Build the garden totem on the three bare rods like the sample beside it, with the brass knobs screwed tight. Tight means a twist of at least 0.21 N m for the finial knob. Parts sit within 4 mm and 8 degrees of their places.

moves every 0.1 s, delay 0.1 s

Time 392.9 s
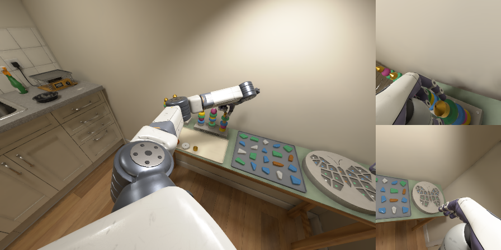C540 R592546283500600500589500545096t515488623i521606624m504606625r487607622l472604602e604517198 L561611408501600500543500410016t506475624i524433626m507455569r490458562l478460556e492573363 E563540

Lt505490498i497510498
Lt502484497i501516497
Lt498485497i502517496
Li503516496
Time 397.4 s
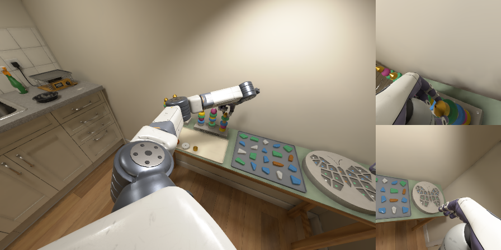C540 R592546283500600500589500545096t515488623i521606624m504606625r487607622l472604602e603517197 L561611408501600500543500410013t513473624i516435626m507455569r490458562l478460556e491573363 E563540

Lt497483497i504517495
Lt498482497i503517495
Lt499481497i501517495
Lt501481497i500518495
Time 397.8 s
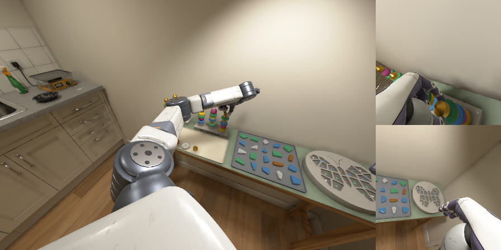C540 R592546283500600500589500545096t515488623i521606624m504606625r487607622l472604602e604517198 L561611408501600500543500410010t506471624i524437626m507455569r490458562l478460556e492573363 E563540

hold
Lt497498500i504504500
Lt495501500i504500499
Lt495502500i504499499
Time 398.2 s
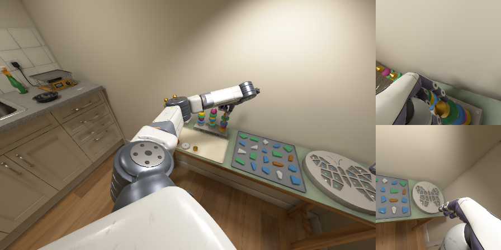C540 R592546283500600500589500545096t515488623i521606624m504606625r487607622l472604602e604517198 L561611408501600500543500410006t501468624i530440626m507455569r490458562l478460556e492573363 E563540

Lt499504500i500496499
Lt507507500i494493500
Lt514508500i488492500
Lt515507499i485494500
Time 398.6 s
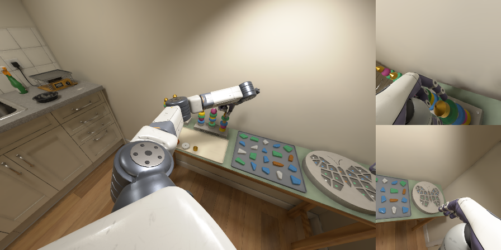C540 R592546283500600500589500545096t515488623i521606624m504606625r487607622l472604602e604517198 L561611408501600500543500410013t502473625i528435625m507455569r490458562l478460556e491573363 E563540

Lt511501499i490500500
Lt505492499i496509499
Lt503485498i501516497
Lt502484497i502516496
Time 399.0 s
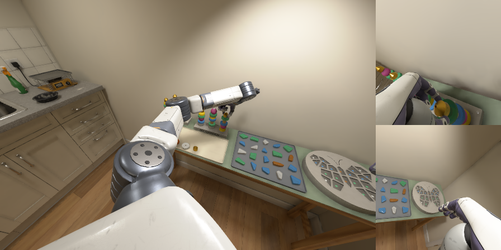C540 R592546283500600500589500545096t515488623i521606624m504606625r487607622l472604602e604517197 L561611408501600500543500410015t515474624i515434626m507455569r490458562l478460556e491573363 E563540

Lt498485497i503516496
Lt497485496i503516495
Lt497484496i504516495
Lt497483496i504517495
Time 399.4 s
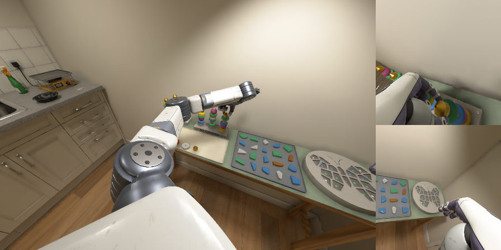C540 R592546283500600500589500545096t515488623i521606624m504606625r487607622l472604602e604517198 L561611408501600500543500410013t512473624i517435626m507455569r490458562l478460556e491573363 E563540

Lt498483497
Lt499482497i502517495
Lt501481497i501518495
Lt502481497
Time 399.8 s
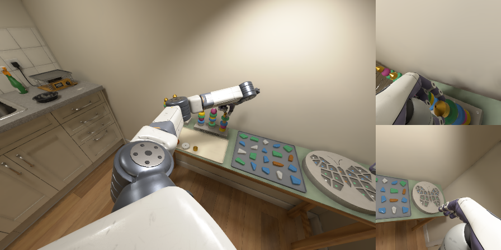C540 R592546283500600500589500545096t515488623i521606624m504606625r487607622l472604602e604517198 L561611408501600500543500410009t505470624i525438626m507455569r490458562l478460556e492573363 E563540

Li497517494
Lt496500500i503501500
Lt495503500i504498500
Lt497504500i502496500
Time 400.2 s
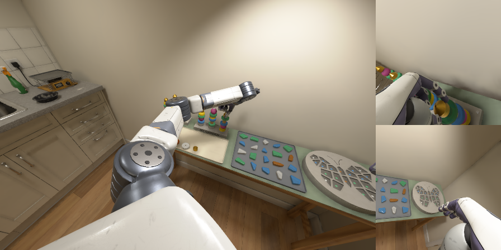C540 R592546283500600500589500545096t515488623i521606624m504606625r487607622l472604602e603517198 L561611408501600500543500410004t499467624i531441626m507455569r490458562l478460556e492573363 E563540

Lt503507500i496494500
Lt511508500i489492500
Lt515508500i485493500
Lt513503500i488497500
